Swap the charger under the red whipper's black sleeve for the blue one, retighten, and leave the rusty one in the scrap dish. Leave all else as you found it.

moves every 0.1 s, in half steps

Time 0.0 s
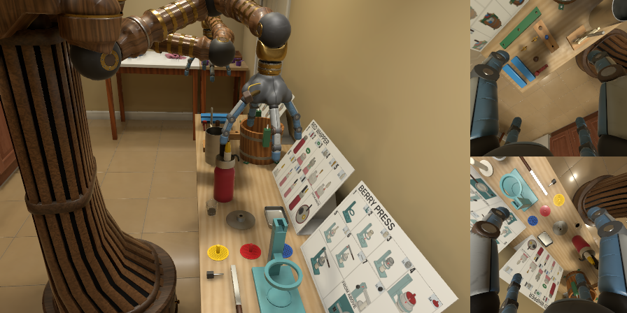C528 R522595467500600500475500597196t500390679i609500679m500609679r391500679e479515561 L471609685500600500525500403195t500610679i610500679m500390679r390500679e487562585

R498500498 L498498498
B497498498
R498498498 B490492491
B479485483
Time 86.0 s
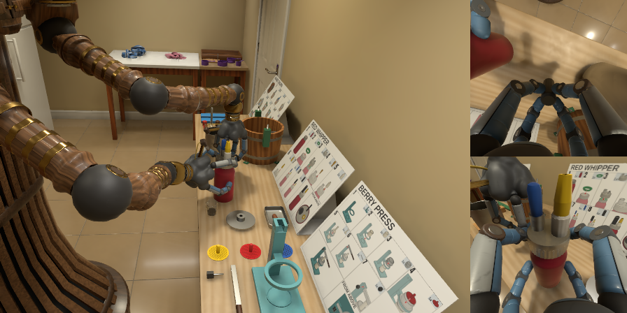C528 R496661528566532568535567434096t500441678i558501678m504557678r444494678e438592388 L503667569500600500406500534025t500522678i522500678m500478678r478500678e439577489

Rt502520494 L499408496498496501500e507450491
Rt502520495 L499398496500496500500e508446493
Rt502520495 L497394493501496502500e501446487
Rt502520494 L496392489501496502500e499448487
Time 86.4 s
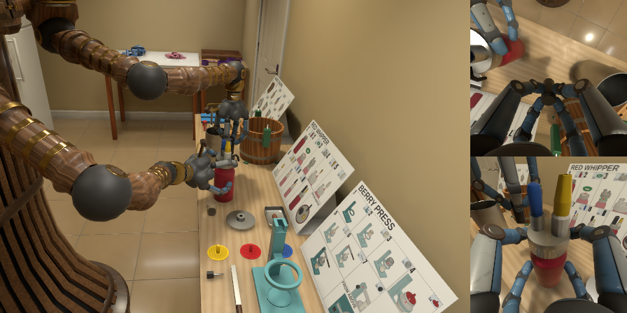C528 R496661528566532568535567434096t500441678i558501678m504557678r444494678e438592388 L503644567501600500405501531025t500522678i522500678m500478678r478500678e439565485

Rt502520494 L495394483498496501500e497448486
Rt502520494 L494396474498496501500e494446485
Rt502520495 L491400467501494502500e487444479
Rt502520495 L489404457
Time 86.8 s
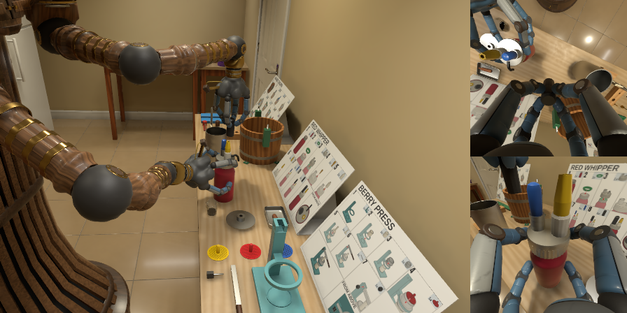C528 R496661528566532568535567434096t500441678i558501678m505557678r444494678e438592388 L501621561501600500404501527025t500522678i522500678m500478678r478500678e436552480

Rt502520494 L486414443499496503500
Rt502520494 L484428429498496501500
Rt502520494 L483454414500496500500e454476454
Rt502520495 L480480407501496502500e448488452
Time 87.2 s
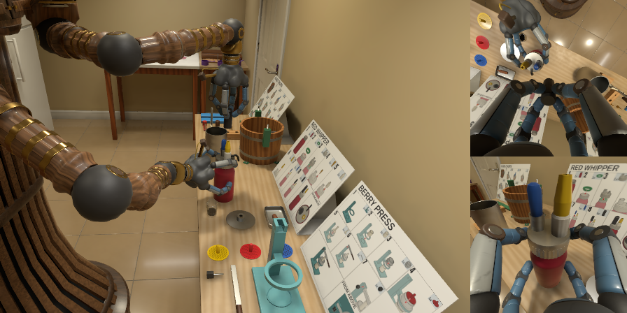C528 R496661528566532568535567434096t500442678i558501678m504557678r444494678e438592388 L498608544501600500403501524025t500522678i522500678m500478678r478500678e427545470

Rt502520495 L483514425499496503500
Rt502520494 L488538453
Rt502520494 L494530481
Rt502520494
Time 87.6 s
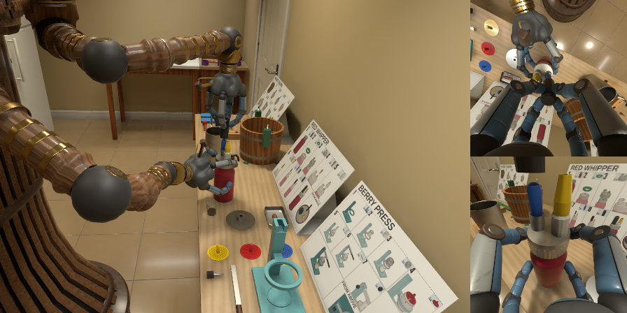C528 R496661528566532568535567435096t500441678i558501678m504557678r444494678e438592388 L496613534500600500403500523025t500522678i522500678m500478678r478500678e419548464

Rt502520495 L499500503
Rt502520495
Rt502520494
Rt502520494
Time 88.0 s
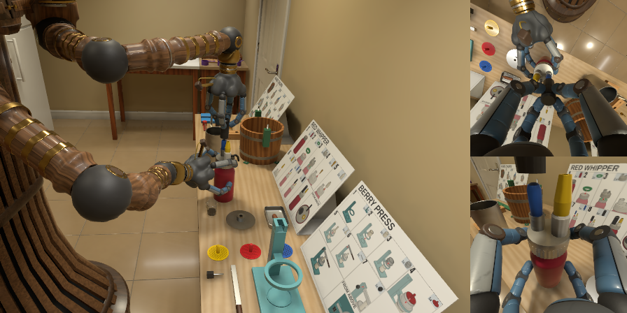C528 R496661528566532568535567434096t500441678i558501678m504557678r444494678e438592388 L496613534500600500403500523025t500522678i522500678m500478678r478500678e419548464

Rt502520494 L498504501
Rt502520494 L498512501
Rt502520495 L497520503t500490495i483501491r516501492
Rt502520495 L497528503
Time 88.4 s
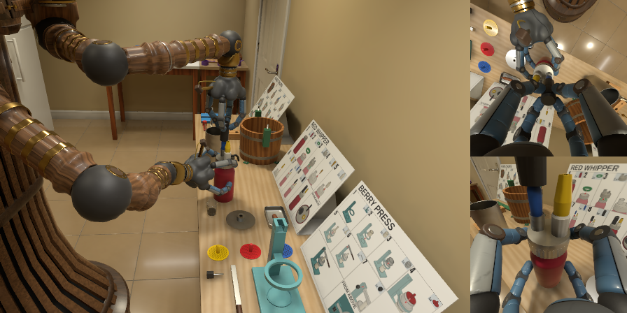C528 R496661528566532568535567434096t500441678i558501678m504557678r444494678e438592388 L496617534500600500403500523025t500522678i522500678m500478678r478500678e419549464

Rt502520494 L499534503
Rt502520494 L499534503
Rt502520494 L499526503e503512503
Rt502520494 L497512503
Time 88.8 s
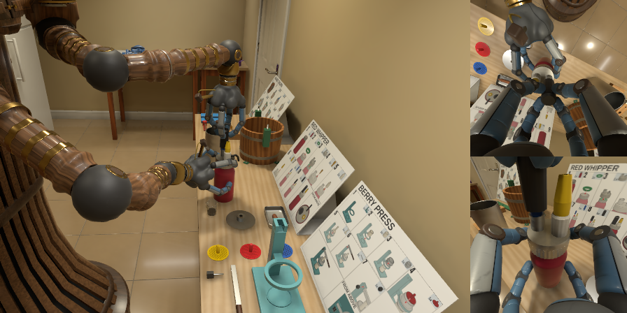C528 R496661528566532568535567434096t500441678i558501678m504557678r444494678e438592388 L496624534500600500403500523025t500522678i522500678m500478678r478500678e419553464

Rt502520494
Rt502520495
Rt502520495
Rt502520494
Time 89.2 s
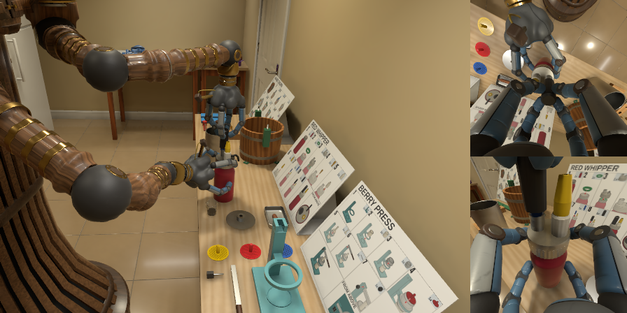C528 R496661528566532568535567434096t500441678i558501678m504557678r444494678e438592388 L496624534500600500403500523025t500522678i522500678m500478678r478500678e419553464

Rt502520494 L499500503
Rt502520494
Rt502520494
Rt502520495
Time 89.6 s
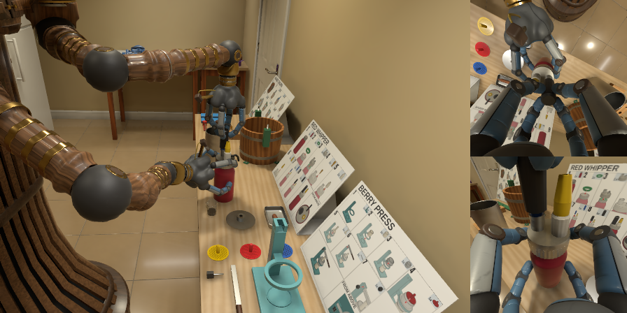C528 R496661528566532568535567434096t500441678i558501678m504557678r444494678e438592388 L496624534500600500403500523025t500522678i522500678m500478678r478500678e419553464

Rt502520495
Rt502520494
Rt502520494 L497500503
Rt502520494 L497502503
Rt502520494 L497504503
Rt502520495 L497512503
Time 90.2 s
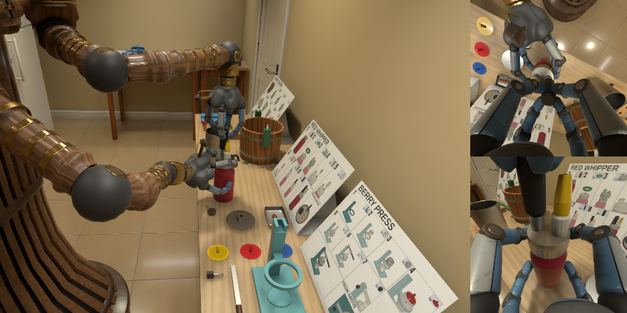C528 R496661528566532568535567434096t500441678i558501678m504557678r444494678e438592388 L496625534500600500403500523025t500522678i522500678m500478678r478500678e419554464

Rt502520495 L497518503
Rt502520494
Rt502520494 L498502501
Rt502520494
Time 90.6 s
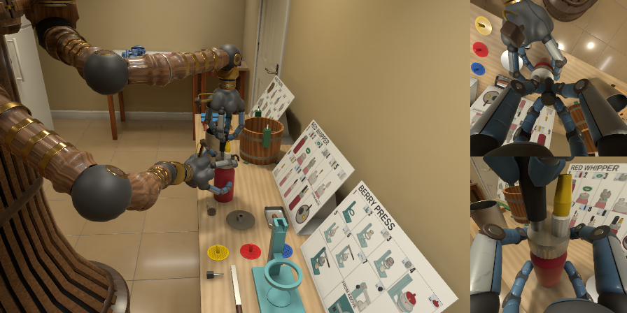C528 R496661528566532568535567434096t500441678i558501678m504557678r444494678e438592388 L496627534500600500403500523025t500522678i522500678m500478678r478500678e419555464

Rt502520494
Rt502520494 L497500503
Rt502520495 L497508503
Rt502520495 L499516503
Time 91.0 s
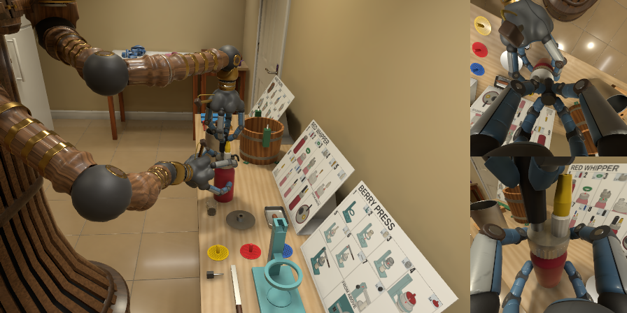C528 R496661528566532568535567434096t500441678i558501678m504557678r444494678e438592388 L496628534500600500403500523025t500522678i522500678m500478678r478500678e419556464

Rt502520494 L499516503
Rt502520494 L499514503500502500500
Rt502520494 L499508503500524500500e503506503
Rt502520495 L497502503502548499500e503504503
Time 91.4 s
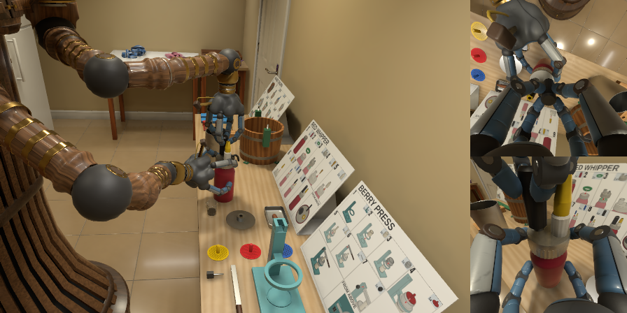C528 R496661528566532568535567434096t500441678i558501678m504557678r444494678e438592388 L496630534500600500405500530025t500522678i522500678m500478678r478501678e419557464

Rt502520495i470481489 L497502503500556500500
Rt502520494 L497502503500554500500
Rt502520494 L499502503500534500500
Rt502520494 L497502503500512500500
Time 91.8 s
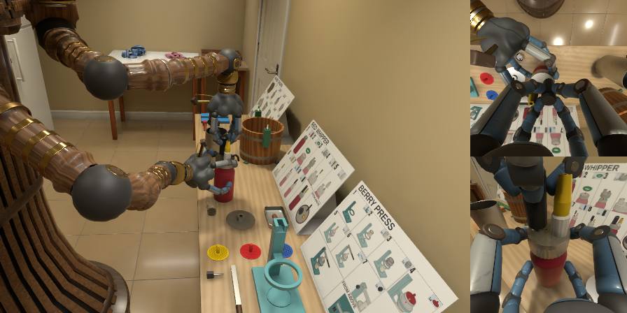C528 R496661528566532568535567434096t500441678i558501678m504557678r444494678e438592388 L496630534500600500422500562025t500522678i522500678m500478678r478501678e419559464

Rt502520494
Rt502520494
Rt502520495 Lt500492496i487500493m500510495r512501494
Rt502520495 L499502503500496500500t500497499i496500498m500504498r504500498
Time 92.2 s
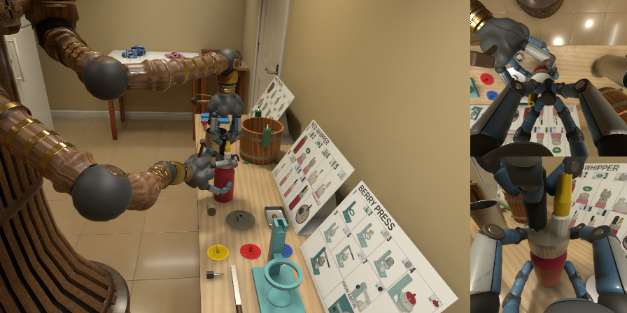C528 R496661528566532568535567434096t500441678i558501678m504557678r444494678e438592388 L496630534500600500422500562025t500522678i522500678m500478678r478501678e419559464

Rt502520494 L499502503500494500500t500501500i501500500m500499500r499500500
Rt502520494 L497502503500494500500t500501500i501500500m500499500r499500500
Rt502520494i471482489 L497502503500492500500t500502500i501500500m500498500r498500500
Rt502520494 L499502503500492500500t500502500i502500500m500498500r498500500
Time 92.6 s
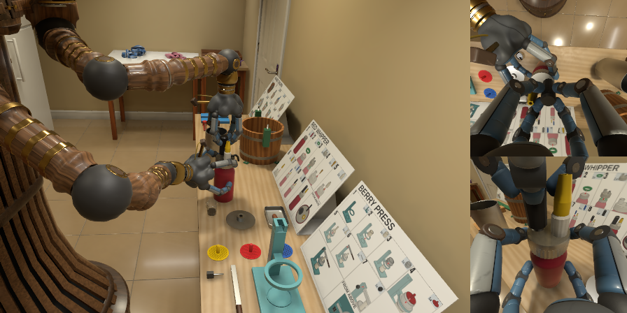C528 R496661528566532568535567434096t500441678i558501678m505557678r444494678e438592388 L496631534500600500419500559029t500524678i524500679m501475678r476500678e419559464

Rt502520494 L499500503500492500500t500503500i503500500m500498500r497500500
Rt502520495 L497496503t500501500r498500500
Rt502520495 L497490503t500501500i502500500r498500500e506490504
Rt502520494 L499476503t500501500i502500500m500498500e505478502
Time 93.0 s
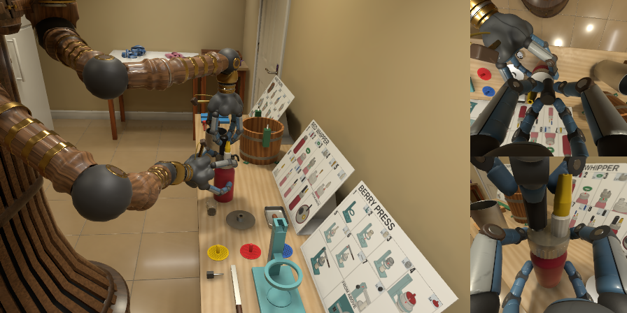C528 R496661528566532568535567434096t500441678i558501678m504557678r444494678e438592388 L496630534500600500417500556033t500526678i527500679m501474678r473500678e419558464

Rt502520494 L499464503t500502500r498500500e505478502
Rt502520494 L496466501e506488504
Rt502520495 L496474501t500501501m499499501
Rt502520495 L499486503
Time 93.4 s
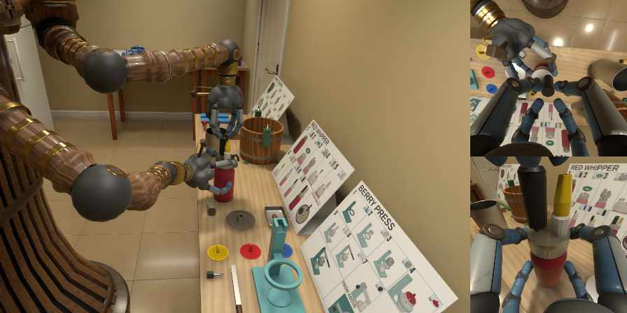C528 R496661528566532568535567434096t500441678i558501678m504557678r444494678e438592388 L495623534500600500417500556037t500528679i528500679m500472679r471500678e419554463

Rt502520494 L499496503
Rt502520494
Rt502520494
Rt502520495 L499500503498494501500t500497500i498500500m500503500r502500501
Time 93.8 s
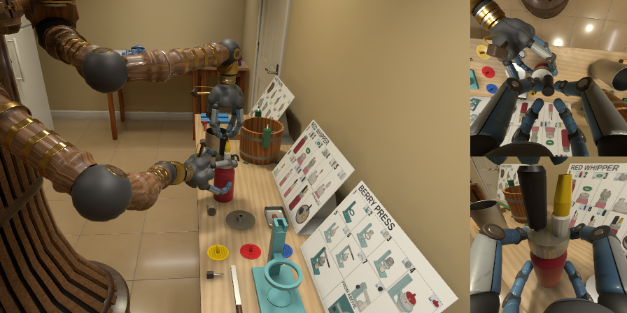C528 R496661528566532568535567434096t500441678i558501678m504557678r444494678e438592388 L496623534500600500417500555037t500528679i528500679m500472679r471500678e419554463

Rt502520495 L499500503498460501500t500491500i492500500m500509500r507500501
Rt502520494 L499498503500424500500t500494500i492500500r509500500e503500503
Rt502520494 L498498501500408500500t500492496i488500495m500512494r512500494
Rt502520494 L496500501499406498500t500497500i498500500m500503500r503500500e503494501
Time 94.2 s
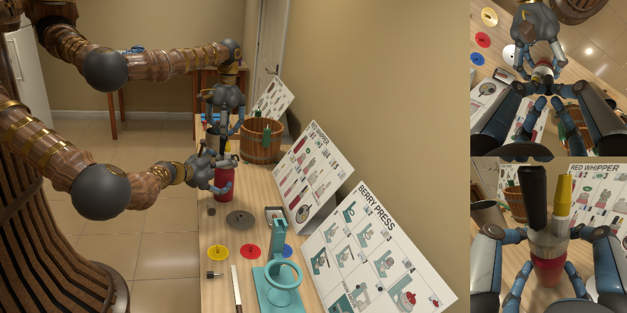C528 R496661528566532568535567434096t500441678i558501678m504557678r444494678e438592388 L496623534500600500400500501016t500519677i518500677m500483676r482500676e419553464

Rt502520495 L497500503500406500500t500499500i499500500m500501500r501500500
Rt502520495 L499498503500406500500t500490494i486500492m500514492r514500492e507500506
Rt502520494 L499498503500408500500t500499501i500500501m500500501r501500501
Rt502520494 L497500503500408500500t500498499i497500498m500504498r504500498e503496501
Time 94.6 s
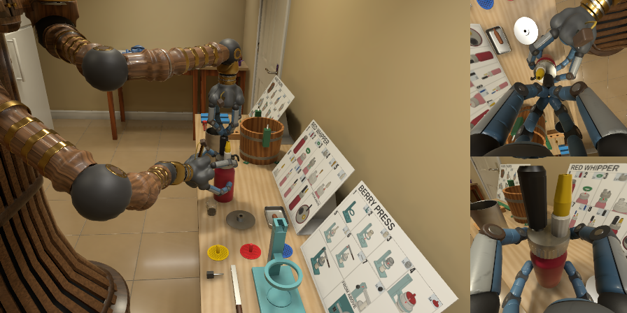C528 R496661528566532568535567434096t500441678i558501678m505557678r444494677e438592388 L495623534500600500425500434009t500515677i514500676m500487676r486500676e419552463

Rt502520494 L497500503500406500500t500497498i495500497m500506497r506500497
Rt502520494 L499500503500412500500t500501500i503500501m500498501r498500501e503502503
Rt502520494 L501510502499448498500t500495498i493500497m500508496r508499496
Rt502520495 L497522503499490498500t500499501i499500501m500501500r501499500
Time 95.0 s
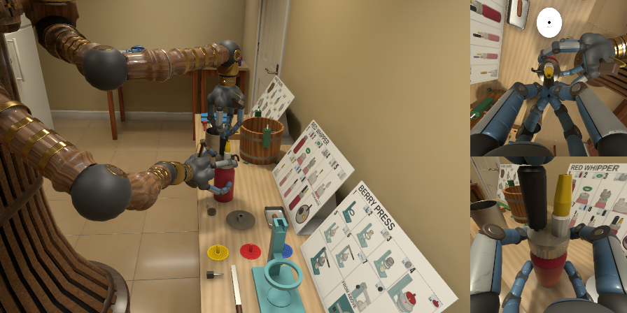C528 R496661528566532568535567434096t500441678i558501678m505557678r444494677e438592388 L496624534500600500466500406004t500513676i512501675m500489675r489500675e419552463

Rt502520495 L497516503500538500500t500493497i490500495m500510495r510500495
Rt502520494i470481489 L497514503500576500500t500497499i496500498m500505498r505500498e507514506
Rt502520494 L499514503500590500500t500501500i501500500m500499500r499500500e503510503
Rt502520494 L497514503500594500500e503512503
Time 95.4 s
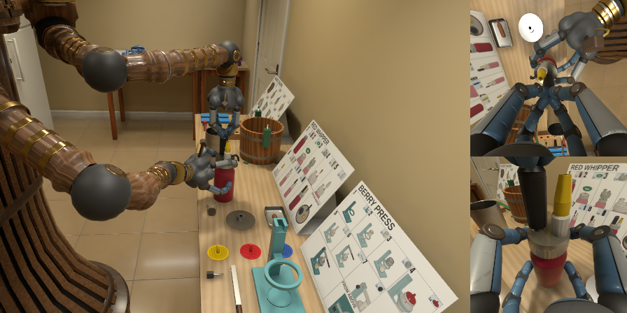C528 R496661528566533568535567434096t500441678i558501678m504557678r444494677e438592388 L496624534501600500422500437004t500513676i512501674m500489674r489501674e419553464

Rt502520495 L497512503500594500500m500499501e503512503
Rt502520495 L497512503501594502500e503512503
Rt502520494 L499512503501594502500e503512503
Rt502520494 L497512503500594500500e503512503
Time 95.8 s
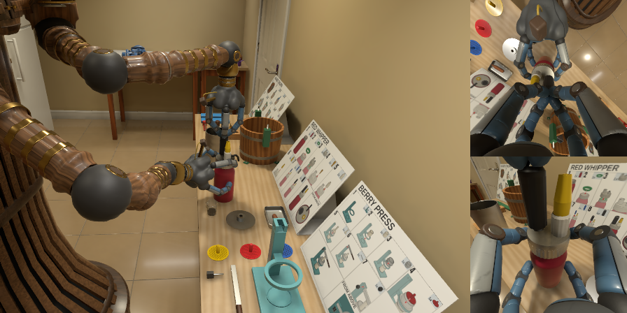C528 R496661528566532568535567434096t500441678i558501678m504557678r444494677e438592388 L496624534500600500400500504005t500514676i512501674m500490674r489501674e419554464

Rt502520494 L497512503500594500500i501499501e504516505
Rt502520494 L497512503500594500500e504518505
Rt502520494 L497512503500594500500r500499501e504516505
Rt502520495 L497512503501594502500e503512503
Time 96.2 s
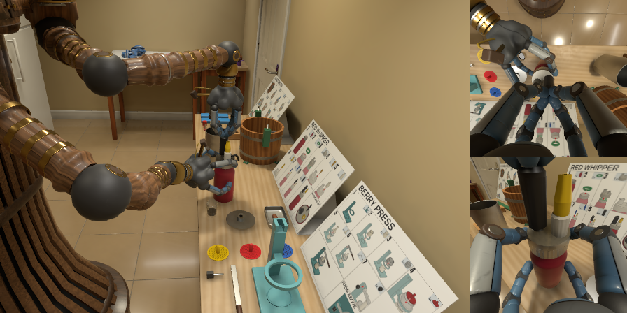C528 R496661528566533568535567434096t500441678i558501678m504557678r444494678e438592388 L496624534501600500421501562005t500514676i512501674m500489674r488501674e419556464

Rt502520495 L497512503501594502500e503510503
Rt502520494 L497512503500594500500t500499500i499499500m500501500r501499500e501518502
Rt502520494 L497512503500594500500t500498499i498500499m500502499r502499499e501516502
Rt502520494 L497512503500592500500t500497499i497500499m500503499r503499499e501516502
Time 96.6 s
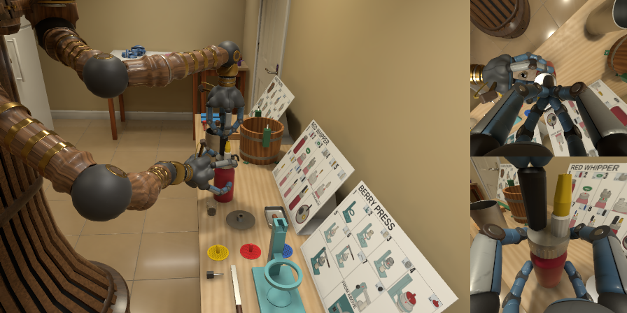C528 R496661528566532568535567434096t500441678i558501678m504557678r444494678e438592388 L496624534501600500490500599005t500513676i512500674m500489674r489501674e419557464

Rt502520494 L497512503500592500500t500496498i496500498m500504498r505499498e501516502
Rt502520494 L497512503501594502500r504499498e501516502
Rt502520494 L497512503501570502500t500500501i501500501m500499501r499499501
Rt502520495 L497512503500530500500
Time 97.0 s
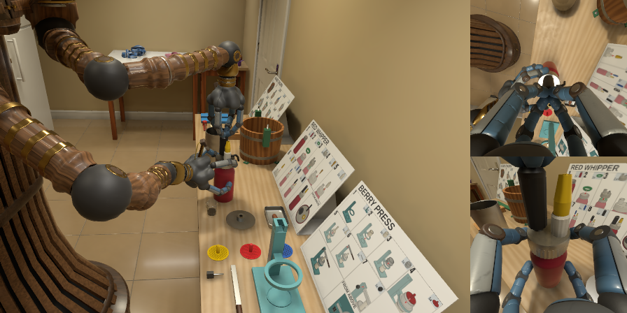C528 R496661528566532568535567434096t500441678i558501678m505557678r444494677e438592388 L496624534500600500543500590004t500513676i512500674m500489674r489501674e419559464

Rt502520495 L496512501500508500500
Rt502520494 Lt500501500
Rt502520494
Rt502520494 L497506503
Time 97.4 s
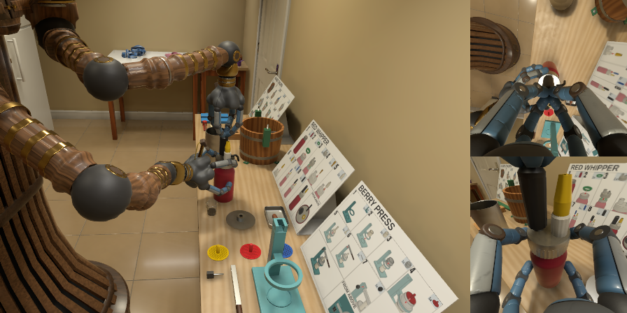C528 R496661528566532568535567434096t500441678i558501678m505557678r444494677e438592388 L496624534501600500545500589005t500514676i512501674m500489674r488501674e419559464

Rt502520494 L497496503t500499499i499499500m500501500r501499500
Rt502520494 L497492503500476500500t500498499i498499499m500502499r502499499
Rt502520495 L496494501500436500500t500497499i496500498m500504498r504500498e503490501
Rt502520495 L498498501500414500500t500505502i507500503m500494503r494500503
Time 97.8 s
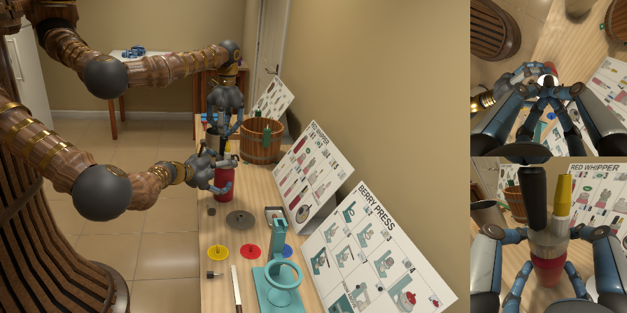C528 R496661528566533568535567434096t500441678i558501678m504557678r444494677e438592388 L495623534500600500523500597005t500513676i512500675m500488675r488500675e419558464

Rt502520494 L499498503500408500500t500501501i501500501m500500501r500500501
Rt502520494 L499498503500408500500t500496498i494500497m500506497r506500497e506492504
Rt502520494 L499500503500408500500t500491495i488500493m500512493r512500493
Rt502520495 L498500501500406500500t500503502i504500503m500495503r495499503e506492504
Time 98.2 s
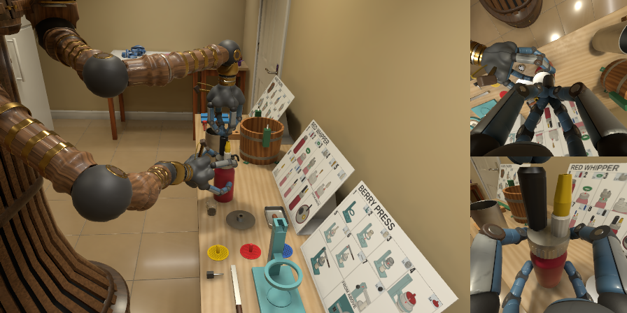C528 R496661528566532568535567434096t500441678i558501678m504557678r444494677e438592388 L496623534500600500446500584003t500512676i511500675m500489675r489501675e419557464

Rt502520495 L497500503500406500500t500505503
Rt502520494 L497498503500408500500
Rt502520494 L499498503500408500500r498500501e506494504
Rt502520494 L499500503499408498500m500498501
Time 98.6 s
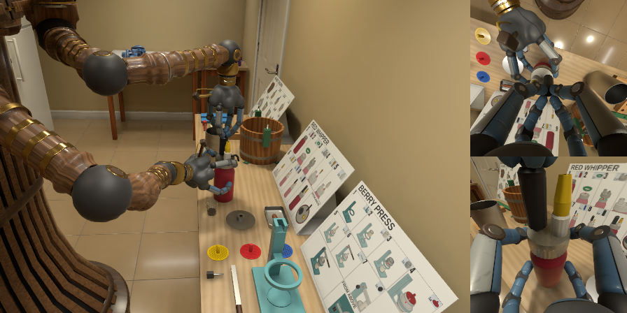C528 R496661528566532568535567434096t500441678i558501678m505557678r444494677e438592388 L496623534500600501404500527014t500517679i517500678m500483679r483500679e419556463

Rt502520494 L499500503499408498500e507498506
Rt502520494 L499500503498440501500
Rt502520495
Rt502520495 L497500503500498500500
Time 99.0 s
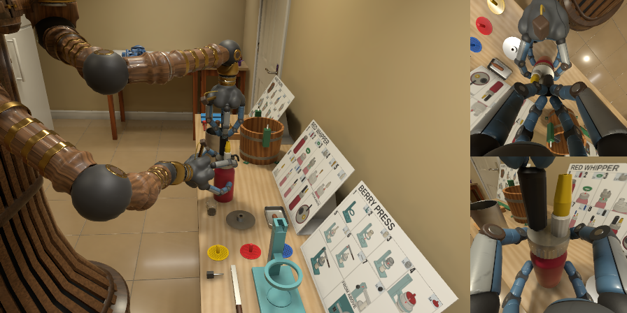C528 R496661528566532568535567434096t500441678i558501678m504557678r444494677e438592388 L496623534500600500400500491015t500517679i517500678m500483679r483500679e419555464

Rt502520494
Rt502520494
R499498503500500500500t502520494
Rt502520494
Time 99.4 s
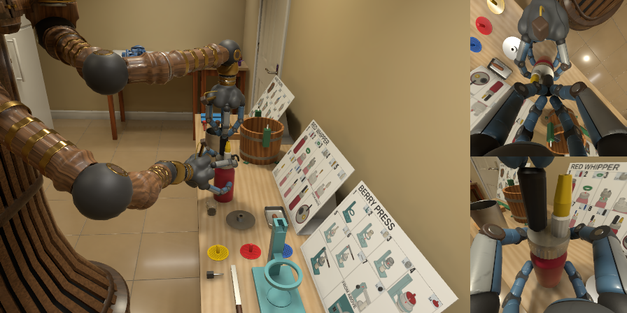C528 R496661528566533568534567434096t500442678i558501678m504557678r444495678e438591388 L496623534500600500400500491015t500517679i517500678m500483679r483500679e419555464

Rt502520494
R498500501t502520494
Rt502520494
Rt502520495
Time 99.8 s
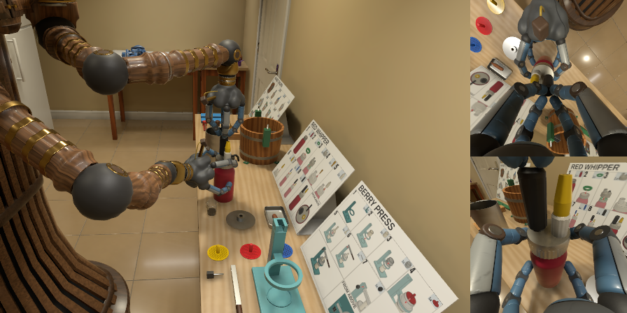C528 R496661528566533568534567434096t500442678i558501678m504557678r444495678e438591388 L496623534500600500400500492015t500517679i517500678m500483679r483500679e419555464

Rt502520494 L498500501500506500500
Rt502520494 L498500501500500500500
Rt502520494 L498500501500462500500
Rt502520495 L497500503500424500500e506494504
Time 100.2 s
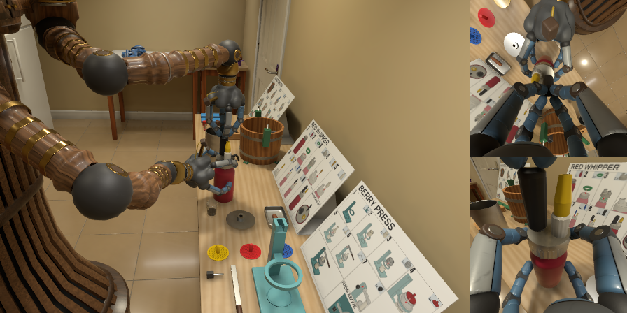C528 R496661528566533568534567434096t500442678i558501678m504557678r444495678e438591388 L496623534500600500404500473015t500517679i517500678m500483679r483500679e419555463

Rt502520495 L497500503500410500500
Rt502520494 L499498503499408498500
Rt502520494i471481489 L499498503499406498500e507498506
Rt502520494 L498498501498406501500
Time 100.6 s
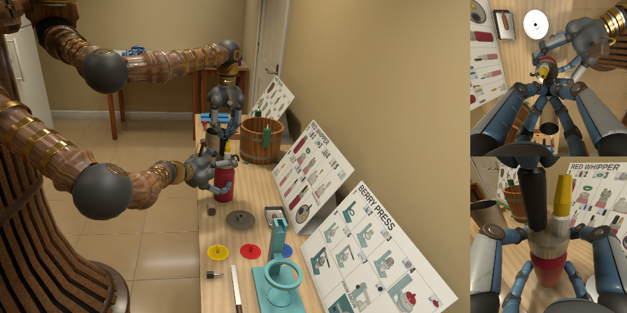C528 R496661528566533568534567434096t500442678i558501678m504557678r444495678e438591388 L496623534500600500446500416015t500517679i517500678m500483679r483500679e419554463

Rt502520494 L496500501500408500500e506492504
Rt502520494 L497500503500408500500
Rt502520495 L499498503500408500500
Rt502520494 L499498503500406500500e503500503
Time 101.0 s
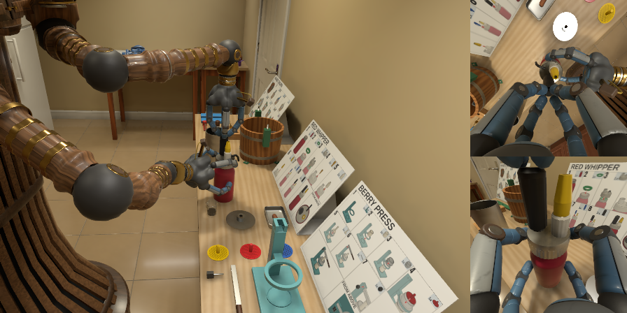C528 R496661528566533568534567434096t500442678i558501678m505557678r444495678e439592388 L496623534500600500515500401015t500517679i517500678m500483679r483500679e419553464

Rt502520494 L499500503500406500500
Rt502520494 L497500503500408500500e506496504
Rt502520494 L496500501500408500500
Rt502520495 L498496501500408500500e503500503
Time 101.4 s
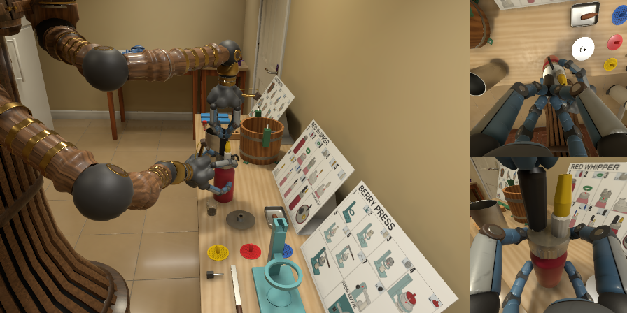C528 R496661528566533568534567434096t500442678i558501678m504557678r444495678e439592388 L495623534500600500577500436015t500517679i517500678m500483679r483500679e419553464

Rt502520494 L499498503502408499500e503496503
Rt502520494 L497500503502408499500
Rt502520494 L496500501500408500500e503498501
Rt502520494 L499500503499406498500
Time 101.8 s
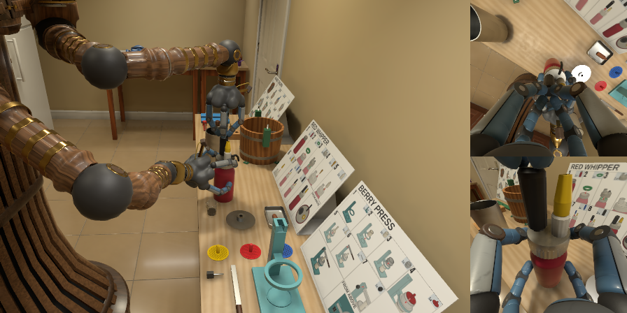C528 R496661528566533568534567434096t500442678i558501678m505557678r444495678e438592388 L495624534500600500600500503015t500517679i517500678m500483679r483500679e419551463

Rt502520494 L499500503500406500500e507502506
Rt502520494m478472490 L499498503500408500500
Rt502520494 L497504503500426500500
Rt502520494i470481489 L496514501500464500500e507508506
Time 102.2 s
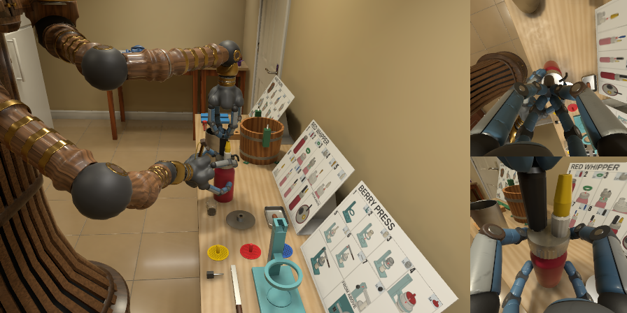C528 R496661528566533568534567434096t500442678i558501678m504557678r444495678e438591388 L495624534500600500582500557015t500517679i517500678m500483679r483500679e419552463

Rt502520494 L499516503500510500500e506502504
Rt502520494r526523490 L497514503500556500500
Rt502520494 L497512503500584500500r500500501
Rt502520494 L499510503500594500500e503510503
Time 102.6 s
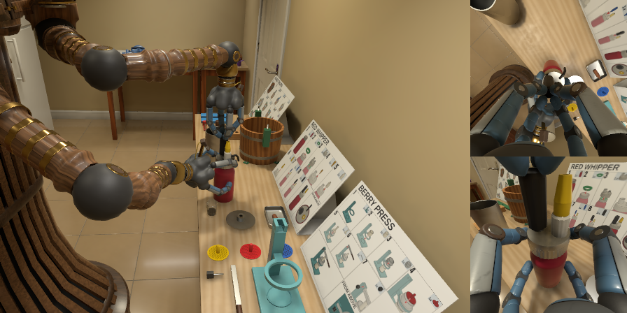C528 R496661528566533568534567434096t500442678i558501678m504557678r444495678e439592388 L496625534501600500598499519015t500517678i517500678m500483679r482500679e419553463

Rt502520494 L497510503501596502500i500500501e507508506
Rt502520494 L497510503501596502500e507510506
Rt502520494 L497510503500596500500e503512503
Rt502520494 L497512503500596500500e503512503
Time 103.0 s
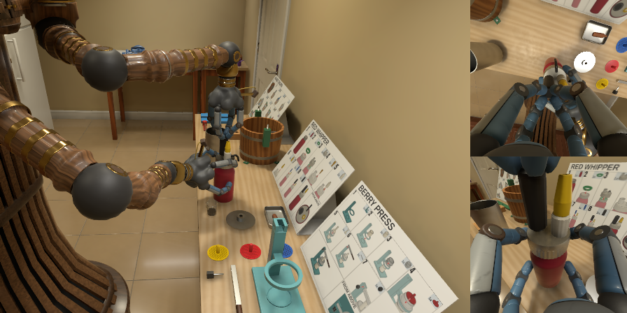C528 R496661528566533568534567434096t500442678i558501678m504557678r444495678e438591388 L496625534501600500586500449015t500517679i517500679m500483679r482500679e419553463

Rt502520494 L497512503500596500500m501500500
Rt502521494 L499510503500596500500t500500501
Rt502520494 L499510503500596500500i500501500e504516505
Rt502520494 L497512503501596502500r501499500e503508503
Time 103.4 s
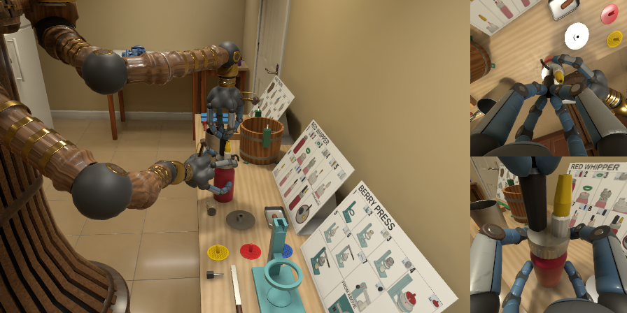C528 R496661528566533568534567434096t500442678i558501678m504557678r444495678e438591388 L496625534501600500530500405015t500517679i517500679m500482679r482500679e419555463

Rt502520494 L497512503501596502500
Rt502520494 L497510503498596501500t500501500
Rt502520494 L497512503498594501500i500501500e504516505
Rt502520494 L497512503500594500500e504514505
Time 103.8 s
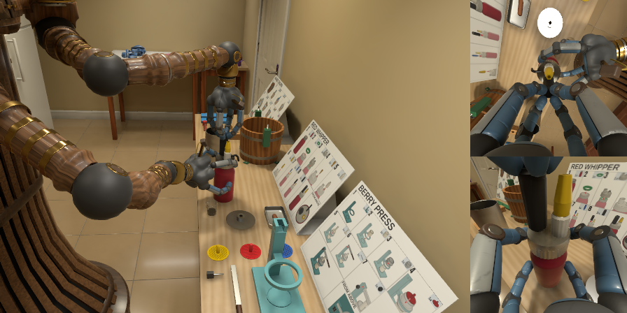C528 R496661528566533568534567434096t500442678i558501678m504557678r444495678e438591388 L496625534500600500460500408015t500517679i517500679m500482679r483500679e419556464

Rt502520494 L497510503500596500500e504514505
Rt502520494 L497510503500596500500t500501501e504516505
Rt502520494 L499512503500596500500e504516505
Rt502520494 L496510501500596500500e504516505
